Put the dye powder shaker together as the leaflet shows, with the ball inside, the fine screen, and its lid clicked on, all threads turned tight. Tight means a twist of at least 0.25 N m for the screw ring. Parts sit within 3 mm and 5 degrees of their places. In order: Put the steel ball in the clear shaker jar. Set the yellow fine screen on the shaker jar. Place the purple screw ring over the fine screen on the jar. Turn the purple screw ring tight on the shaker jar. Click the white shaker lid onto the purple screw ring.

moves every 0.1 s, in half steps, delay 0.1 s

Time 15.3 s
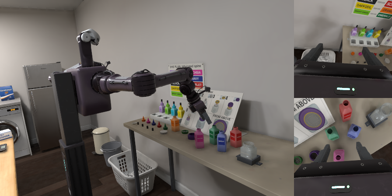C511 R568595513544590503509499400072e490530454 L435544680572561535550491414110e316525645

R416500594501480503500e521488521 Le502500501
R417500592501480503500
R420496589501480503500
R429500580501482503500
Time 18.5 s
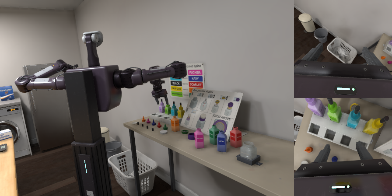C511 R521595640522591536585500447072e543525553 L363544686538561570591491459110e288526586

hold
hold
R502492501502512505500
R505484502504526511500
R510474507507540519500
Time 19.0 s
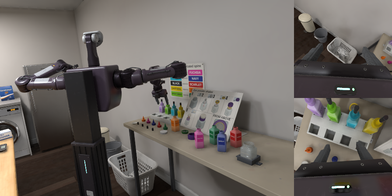C511 R521594640522591536583502444072e543525553 L363544686538561570591491459110e288526587

R512468508509552524500e497484512
R517472512509560524500e497476516
R522480514507564523500e497474521
R527490519507564523500e495470520
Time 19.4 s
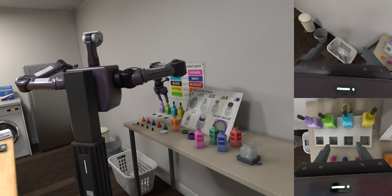C511 R524588643520592533555517418072e542522555 L363544686538561570591491459110e288526587

R530498522507564523500e495474520
R531500523507564523500
R531500523508564521500e496488523
R531498523508566521500e496486524
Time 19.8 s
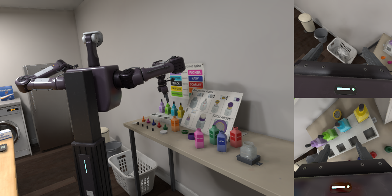C511 R531587648519594528506528404072e542517559 L363544686538561570591491459110e288526587

R531498523508566521500e495490526
R530498522508564521500e496494524
R531498523508564521500e494494528
R531500523507566519500e491488533
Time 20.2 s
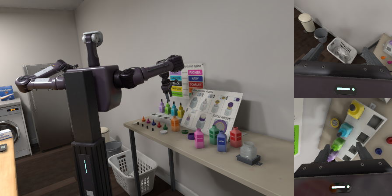C511 R538588653516595525455530416072e541515564 L363544686537561570591491459110e288526587

R530500522505566518500e491490535
R531498523505566518500e491496535
R530500522505566518500e488492536
R530500522505566518500e485486537
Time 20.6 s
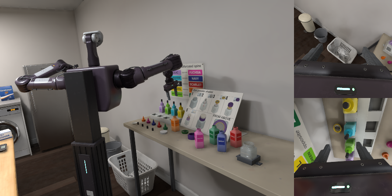C511 R545588659514597521417523450072e539514571 L363544686537561570591491459110e288526586

R531498523505566518500
R530506522503566517500
R530518522504566515500
R526540520504564515500
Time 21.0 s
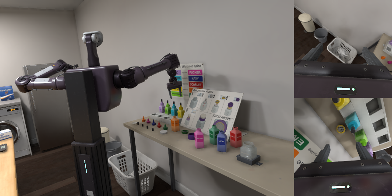C511 R552588664511598518401511498072e536513579 L363544686537561570591491459110e288526586

R523564517502560514500
R517590512502544510500
R512608508502528505500e491546529
R509602504501514503500e494548524
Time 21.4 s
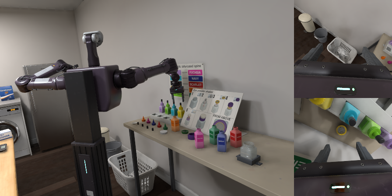C511 R557602669508599515408501540072e534521587 L363544686537561570591491459110e288526586

R505582502502504501500
R504558500
R503536499
R500516500
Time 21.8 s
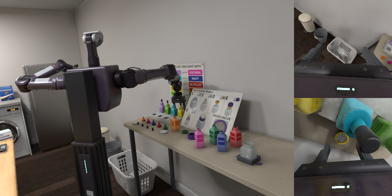C511 R558621670508599515411500546072e533530591 L363544686537561570591491459110e288526586

hold
hold
hold
hold
R500498496
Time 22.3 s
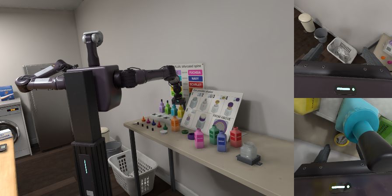C511 R558624670508598516411500546072e532531592 L363544686538561570591491459110e288526586

R502498495
hold
hold
hold
R499510497
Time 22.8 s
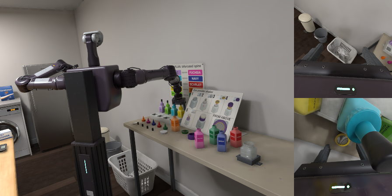C511 R559623670508598516411500546072e533531591 L363544686538561570591491459110e288526586

R500522496
R500528496
R499526497
R499522497
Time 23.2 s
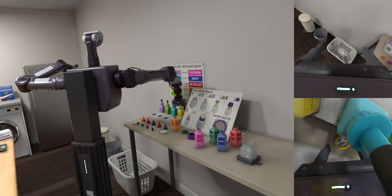C511 R559628670508598515411500546072e532533592 L363544686538561570591491459110e288526586

R499516497
R499508497
hold
hold
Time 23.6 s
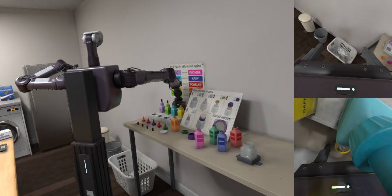C511 R559632669508598515411500546072e532535593 L363544686538561570591491459110e288526586

R499498497500500500468
hold
hold
hold
hold
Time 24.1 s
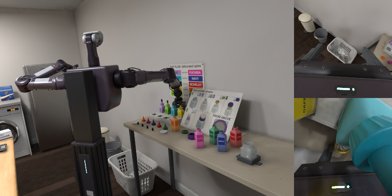C511 R559632669508599515411500546049e532535593 L363544686537561570591491459110e288526586

hold
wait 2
R499474497500500500490
R499448497
R497430497
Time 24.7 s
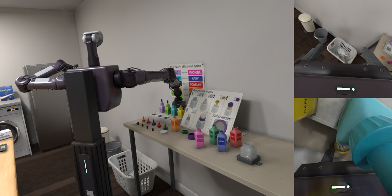C511 R559630670508598515411500546046e532534592 L363544686537561570591491459110e288526586

R496422494
R494404493e506454487
R490388493e502448490
R484382491e499442488
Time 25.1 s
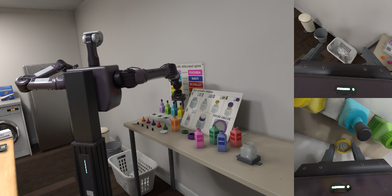C511 R558612669508598516411500546046e534526588 L363544686538561570591491459110e288526586

R477388483e497438481
R450416464e504442462
R422448449e510456448
R407476438e512472444
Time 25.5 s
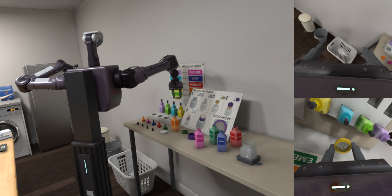C511 R552589665508598516411500546046e535513582 L363544686538561570591491459110e288526586

R404494437e511486450
R414502443e508490464
R428502454e503488475
R449502468
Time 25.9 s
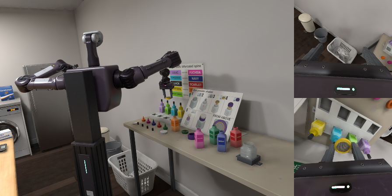C511 R532586653508598516411500546046e538508570 L363544686538561570591491459110e288526586

R468500479
R485500489
R495500496
hold
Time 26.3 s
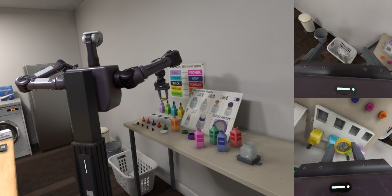C511 R524586648508598515411500546046e538508567 L363544686538561570591491459110e288526587

hold
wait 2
B500499495
B499496486
B499493475
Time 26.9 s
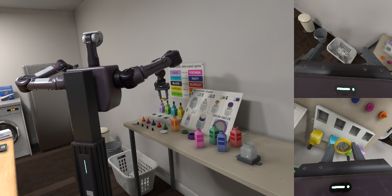C511 R525586647508599515412500547046e538508566 L364544686538561570590490459110e288526587

B498491466
B497489457
B497486448
B497484441
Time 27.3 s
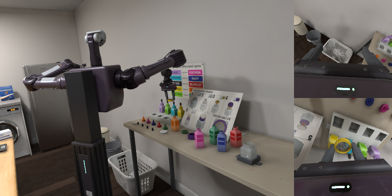C511 R539587630510599514418500557046e542508551 L383544688546561565585491448110e295526597

B496483435
B495482430
B495480425
B495480423
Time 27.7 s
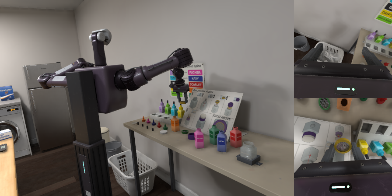C511 R557587598512599512431500572046e544508521 L417544686558561554573491432110e311526614

B494479421
B494479421
B495480422
B495481425
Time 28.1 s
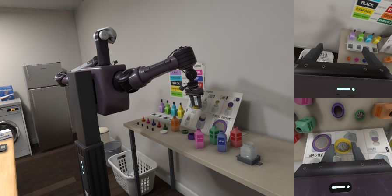C511 R570587555515599509450500587046e539508483 L455544674570561539554491417110e335526629

B495481429
B496482434
B497484439
B497486446
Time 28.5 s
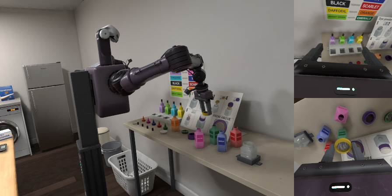C511 R573587515516599506470500595046e527508452 L486544656576561523536491407110e360526639

B497488455
B498491464
B498493473
B499496483
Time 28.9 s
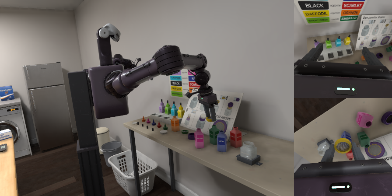C511 R570587491517599503483499598046e515508433 L503544642578561513523491403110e377526642

B500498493
hold
hold
hold
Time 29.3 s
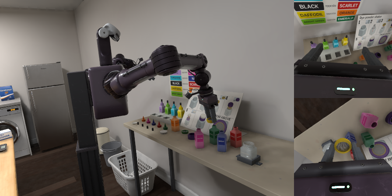C511 R569587488517599503485500599046e512508429 L505544640579561511521491403110e380526642

hold
hold
hold
hold
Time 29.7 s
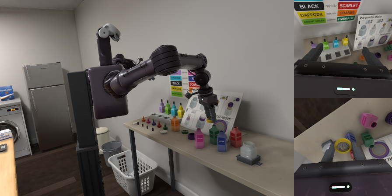C511 R569586488517599503485500599046e512508429 L505544640579561511521491403110e380526642

hold
R515494491500502500500
R535494481500506500500
R562512469500510500500
R586532460500514500500
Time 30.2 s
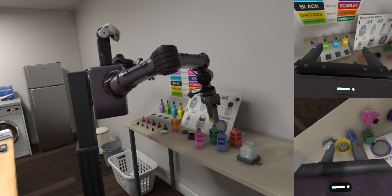C511 R573586486517599502487500599046e513508430 L505544640579561511521491403110e380526642

R599542457501514498500
R599544455499514497500e540516549
R590538457499514497500e539512555
R578532463499512497500
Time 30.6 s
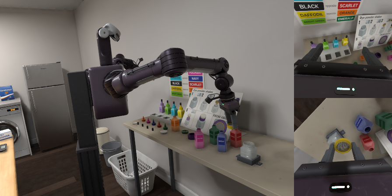C511 R594594477516599501497500600046e521511438 L505544640579561511521491403110e380526642

R562524471499510497500
R545518479501506498500
R531512485501504498500e519524531
R520508489e517526525
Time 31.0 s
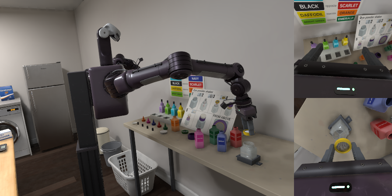C511 R608600471517599499504500600046e527514448 L505544640579561511521491403110e380526642

R512504492500502500500
R507502494500502500500
R504502495
R502502496498502499500
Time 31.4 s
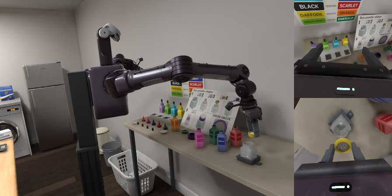C511 R612602469517599499506500600046e529518451 L505544640579561511521491403110e380526642

R501500498
hold
hold
hold
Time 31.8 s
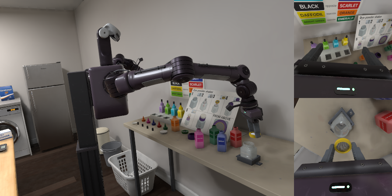C511 R613602469517598498507500600046e529518452 L505544640579561511521491403110e380526642

R486510496501500492500
R478522495500500485500
R476520496499500478500
R477512498498500475500
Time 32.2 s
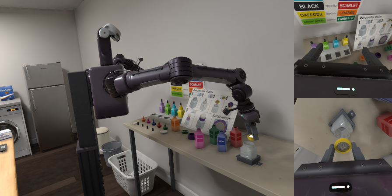C511 R610606468525597498507500600046e526519445 L505544640579561511521491403110e380526642

R480508500500500476500
R484506502500500480500
R488506503500500489500
R493506501500500496500
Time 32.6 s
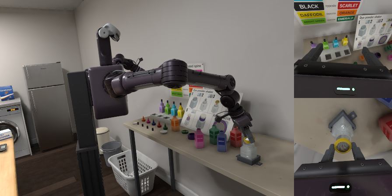C511 R606608468540592497507500600046e519520433 L505544640579561511521491403110e380526642

R496506500
R496506500
hold
R494500499
